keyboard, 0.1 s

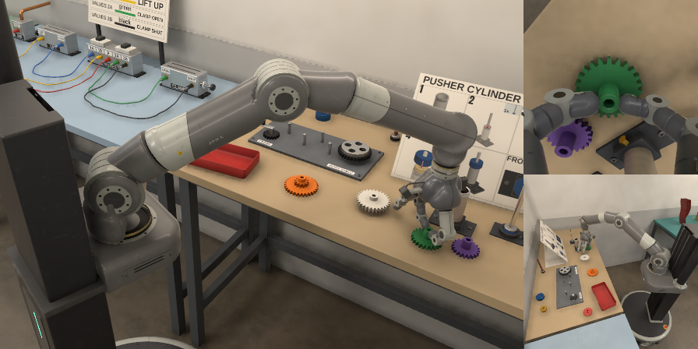R 426 839 995, 0 100 0, -23 0 97, 17, tips 0 -23 157, 30 112 167, 0 18 160, -30 112 167. Base. Camera 863, 1 56 83, 100 -2 0

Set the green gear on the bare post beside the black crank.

> x15 index 0 -2 1 ring 0 -2 1
